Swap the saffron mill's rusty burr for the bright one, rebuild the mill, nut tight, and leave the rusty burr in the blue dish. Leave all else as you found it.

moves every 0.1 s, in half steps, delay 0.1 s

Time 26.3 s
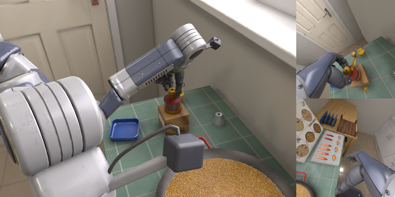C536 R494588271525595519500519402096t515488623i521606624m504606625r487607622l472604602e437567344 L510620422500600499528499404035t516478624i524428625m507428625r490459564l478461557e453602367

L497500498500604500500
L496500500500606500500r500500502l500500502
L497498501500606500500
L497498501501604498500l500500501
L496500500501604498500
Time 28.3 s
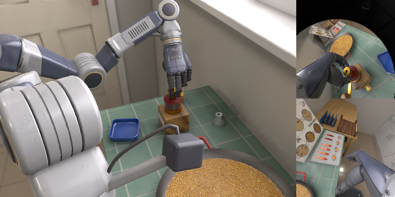C536 R494588271525595519500519402096t515488623i521606624m504606625r487607622l472604602e437567344 L510620423500600500492500600026t515473624i524432626m507433625r490459566l479461560e446596425

L497496498500494500500t502484495i498509497m499507497r500500498l500500499e489496519
L496498500500464500500t504467486i497517494m499515493r500500497l501500497e471522513
L496498500500432500500t505459479i497522492m499519491
L495496497500408500500t506462481r500500497l501499497
L496496495500394500500i497523492m499519492r500500497l501500497
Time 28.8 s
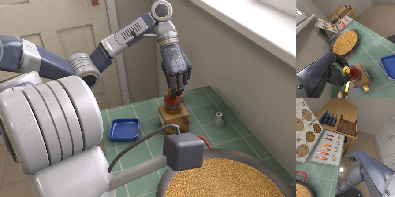C536 R494588271525595518500519402096t515488623i521606624m504606625r487607622l472604602e437567344 L510620423500600500451499587019t512469623i524434625m506435624r490459563l479461557e437604425

L496496495500392500500t508465484i497521493m499518493l500500498
L499496495501392498500t508470487i497517494m500514494r499500497l500500498
L499498495501390498500t507477492i497513496m501510496l500500498
L497498494500390500500t506484495i497509497m501506498r500499497l500499498
L500498493502392501500t505489497i498507498m501504499r500499497l500499498
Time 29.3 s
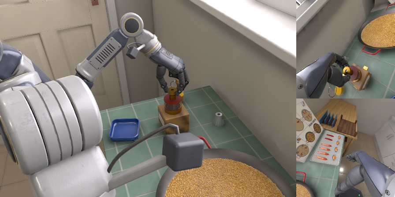C536 R494588271525595519500519402096t515488623i521606624m504606625r487607622l472604602e437567344 L510620423500600499400500503020t513470624i524434625m505436624r490459559l479460553e427618413

L500498493502392501500t505493498i499505498m501502499
L500498493502392501500i499505499r500499498l500499499
L501498494502392501500t504490498i499507499m500504499
L501498494502392501500t504483495i498511497m500507497r500498500l500499500
L501498494502408501500t505474490i498515495m500511495
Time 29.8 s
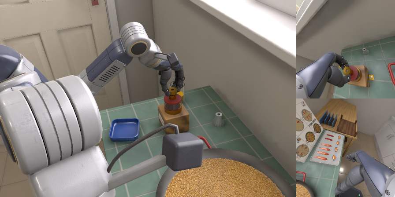C536 R494588271525595518500519402096t515488623i521606624m504606625r487607622l472604602e437567344 L510620422500600499445499417021t514471624i524434625m506436624r490458556l478459551e434618404

L501496494502432501500t505476491i498513495m500509496r499499500
L501496494502448501500t506477492i498512496
L503496495502452501500t506479493m500509497l500500499
L504494498502448501500t506480493m500508497r500500499e542478439
L504494498500442500500t506481494i498511497e549474399
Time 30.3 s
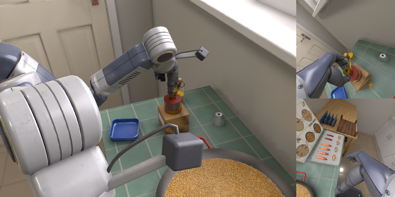C536 R493588271525595518500519402096t515488623i521606624m504606625r487607622l472604602e437567344 L510620422501600500497500400020t513471624i524435625m506436624r490457556l478458551e444613396

L505496496500438500500t507482495i498509498m500506498e551460396
L504496498501438503500t505486496i499507498m500504498e552446410
L502496497501440503500t502495499i500503499m500502499e549438427
L503498495502450501500t500501500i500499500m500499500e542438443
L503496495502488501500t500502500i500498500m500498500e516466452
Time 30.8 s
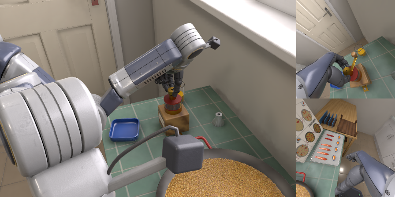C536 R494588270525595519500519402096t515488623i521606624m504606625r487607622l472604602e437567344 L510620422500600500550500414023t512472624i524434625m506435625r490457556l478459551e456600374

L501496494500534500500t501503500i500497500m500498500e488500454
L499498495500572500500t501504500i500496500m500497500e462532457
L496500495502594501500t501505500i500495500m500496500r500501502l500500503
L496500495502604501500t502504500i500497500m500496500r500502506l500501503
L497498498500606500500r500501504l501502506
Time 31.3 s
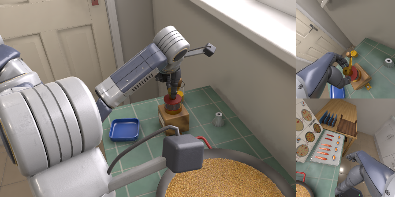C536 R494588270525595519500519402096t515488623i521606624m504606625r487607622l472604602e437567344 L510620422500600500488500401035t514478624i524428625m506429625r490458558l478459553e446609367

L496498500500606500500m500499500l501501503
L497500501500606500500r500502504l501502503
L497500501500606500500l501501503
L496498500500606500500
L496498500500606500500i499500500r500500502
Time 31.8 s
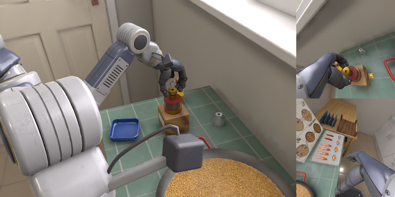C536 R494588271525595519500519402096t515488623i521606624m504606625r487607622l472604602e437567344 L510620422499600500410500457036t515479624i524428625m506428625r490461564l479461558e439616375

L497500501498606499500l500499501
L499500502497606501500r500499501
L499498502497606501500r500499501l500500501
L498498499497606501500
L498498499498604499500
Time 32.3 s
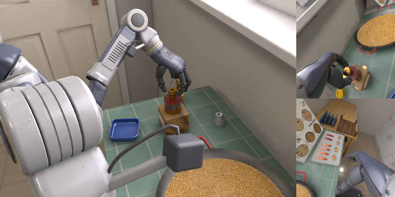C536 R494588271525595519500519402096t515488623i521606624m504606625r487607622l472604602e437567344 L510620422500600501415500552036t515479624i523428625m506428625r490460566l479461560e448610391

L500496500498586499500e511470585
L498496499500564500500e484486599
L496500500499554502500e476486597
L496500500499552502500t500499500i500502500m500502500e483474585
L496500500500554500500t500496500i500505500m500504500e491460578
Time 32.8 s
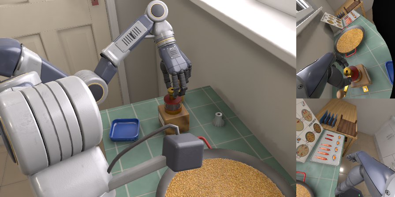C536 R494588271525595519500519402096t515488623i521606624m504606625r487607622l472604602e437567344 L510619423500600501464500593035t515478624i523429625m506428625r490460566l479461560e447603415

L498498499500558500500m500504500e497446572
L498498499497544501500t500496500i500505500m500504500e502452552
L497498501497524501500t500497500m500504500
L498498499500510500500t500497501i501500500
L497498498t500497500m500499500
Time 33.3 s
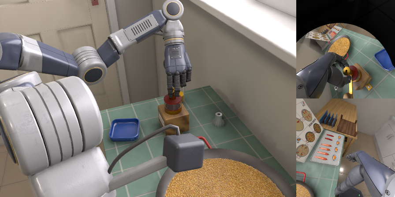C536 R494588271525595519500519402096t515488623i521606624m504606625r487607622l472604602e437567344 L510620423500600500497500600026t515473624i524433626m506433625r490460566l479461560e447594426

L497498498500500500500t501486496i499509497m500507497r500500499l500500499
Lt503469487i497518494m499516493r500500497l501500497
Lt503472489e497496505
L497498498501482498500t503472489i498517495m500516494r500500497l501499497e481508512
L497498498501456498500t503473489i498516495r500500497l501500497
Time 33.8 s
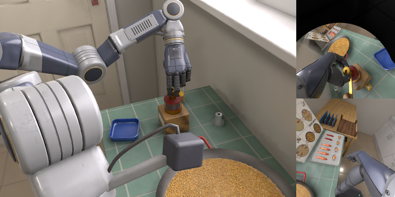C536 R494588271525595519500519402096t515488623i521606624m504606625r487607622l472604602e437567344 L510620423500600500492500600020t515470624i524435625m506434625r490460563l479461557e445595427

L497498498500428500500t503474490i498515496l501500498e455550497
L497498498500406500500t503476491i497513496m499513495r500500497l500500498
L498500496500394500500t503480493i497510497m499511496l500500498
L498500496500392500500t503483495i498509498m499509497r500499497l500500498
L498498496500392500500t502486496i499507498m499507498l500499498
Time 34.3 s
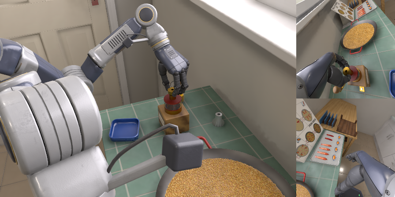C536 R493588271525595519500519402096t515488623i521606624m504606625r487607622l472604602e437567344 L510620423500600500419500559021t515471624i524436625m506434625r490460559l479461553e431612421

L498500496500392500500t502488497i499506498r500499498
L498500496500392500500t502491497i499505498m500506498l500499499
L499500495502392501500t502491498i499505499r500499499l500499499
L499500495502390501500t502488497i499506499m500507498
L499500495500390500500t503481494i498510497m500510496r499498499
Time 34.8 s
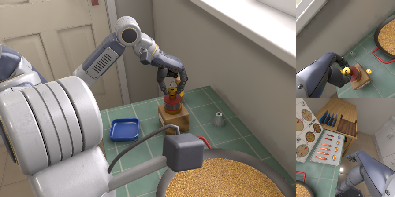C536 R494588271525595519500519402096t515488623i521606624m504606625r487607622l472604602e437567344 L510619422500600500408500461022t515472624i524435625m506434625r490458557l478459551e427620409

L499500495499392502500t503479493m500511495l500499500
L500500496501394503500t503480494i498511497m500512496
L500498496501410503500
L499498495501434503500
L499498495501448503500t503483495i498509498m499510497
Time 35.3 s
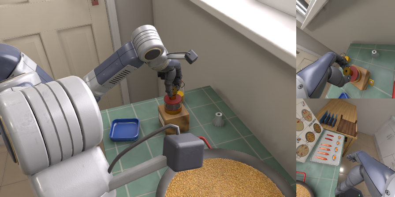C536 R494588271525595519500519402096t515488623i521606624m504606625r487607622l472604602e437567344 L510619422501600500470500405021t515471624i524436625m507435625r490457556l478458551e439615402

L500498496501450503500t503486496i499507498m499508497e537480473
L499498497500448500500t502489497i499506498m499507497e541482434
L499498497500442500500t502492498i499504499m500505498e546476402
L500498496499438502500t502492498i499503499e549460399
L500498496499438502500t502493499m500503499e550446414
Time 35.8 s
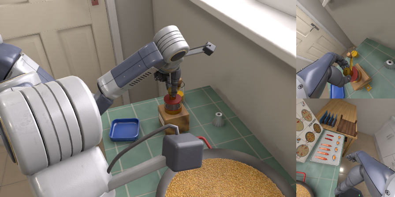C536 R494588271525595519500519402096t515488623i521606624m504606625r487607622l472604602e437567344 L510619422501600500522500402022t515473624i524436626m506435625r490457556l478458551e450609384

L500498496501442503500t501498500i500501500m500501500e547438430
L501498494501452503500t500501500i500499500m500499500e539440444
L500498493500492500500t500502500i500498500m500498500e514470452
L500500493500538500500t500503500i500497500m500498500e483506453
L497500494499574502500t500505500i500496500m500497500e460536461
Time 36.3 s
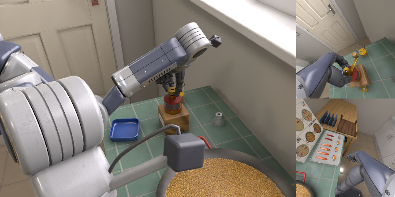C536 R494588271525595519500519402096t515488623i521606624m504606625r487607622l472604602e437567344 L510619422500600500540500408027t514475624i524433626m506432626r490457556l478458551e455600369

L496500495499596502500i500494500m500496500r500502503l501502503
L497500498500606500500i500496500m500497499r500501503l500501503
L498498499501606498500r500502506l500502505
L497498501500606500500r500500504
L496498500500606500500r500500504l500500503
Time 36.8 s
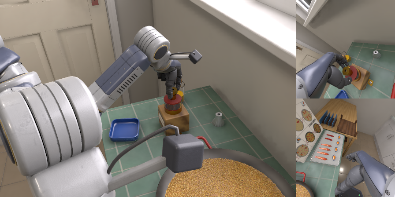C536 R494588271525595519500519402096t515488623i521606624m504606625r487607622l472604602e437567344 L510620422499600500448499415036t514478624i524428626m506428625r490459562l478460556e441614369

L496498500500606500500r500500502l501500502
L497500501500606500500r500500502
L497500501498606499500r500500502l501500501
L497498501498606499500l500500501
L497498501498606499500r500501501
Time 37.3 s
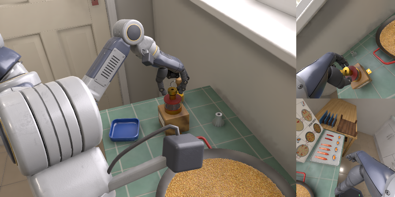C536 R494588271525595519500519402096t515488623i521606624m504606625r487607622l472604602e437567344 L510619422500600501400500497036t514479624i524428626m506428625r490459565l479460559e442615381

L498500499497606501500
L498498499497606501500
L499496502497602501500
L499496502498582499500e510472587
L498496499500562500500e482488598
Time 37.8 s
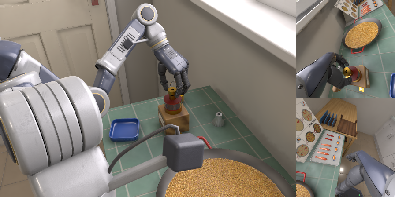C536 R494588271525595519500519402096t515488623i521606624m504606625r487607622l472604602e437567344 L511619422501600500438500578036t514479624i524428626m506428625r490460566l478460559e450606400

L496500500499550502500e475486594
L496500500497548501500t501498500i499503499m500501500e482474582
L497500498498552499500t501495500i499506499m500504500e491462576
L499498497500558500500e497448572
L498498499500546500500t500496500i500504500m500504500e504450553
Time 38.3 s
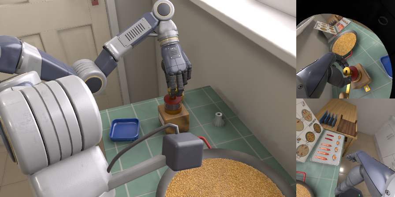C536 R494588271525595519500519402096t515488623i521606624m504606625r487607622l472604602e437567344 L510619422500600500484500599028t515475624i523433625m506431625r490460566l478460559e446598423

L497498501500526500500t500501500i500503500m500504500
L496498500500496500500t500497499i500501500m500501500e489494519
L497498498500464500500t502476492i499511497m500509496r500500498l501500499e468520519
L497500498500432500500t505458481i497520493m500518492r500500497l501500497
L497500498500406500500t508451471i496526488m499523487
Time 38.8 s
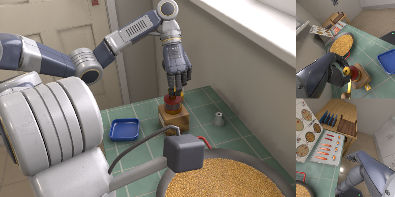C536 R494588271525595519500519402096t515488623i521606624m504606625r487607622l472604602e437567344 L510620423500600501469499595021t514470623i524434625m506435624r490460564l479460558e440600427

L496498495500394500500t507459479i497523491m499519491r500500497l501500498
L496498495501390498500t506466484i500520493m499516493r500500497l501499498
L497498494501392498500i501521492l500500498
L497498494500392500500t504467485i498517494m500513494r500500497l500500498
L500498493500392500500t504475490i498513496m500510496l500500498
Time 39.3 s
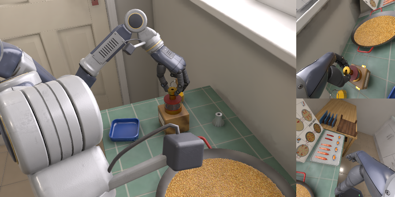C536 R494588271525595519500519402096t515488623i521606624m504606625r487607622l472604602e437567344 L510619423499600500403500524020t514469623i524434625m506435624r490460560l479460554e428616416

L500498493500392500500t503480493i498510497m500507497r500499497l500499498
L500498493501390498500t504484495i498508498m500506498l500499498
L501498494502390501500t504486496m500506498
L501498494502392501500t504484495i499510497m500507498r500499499l500499499
L501498494502392501500t504479493i499512496m500509497
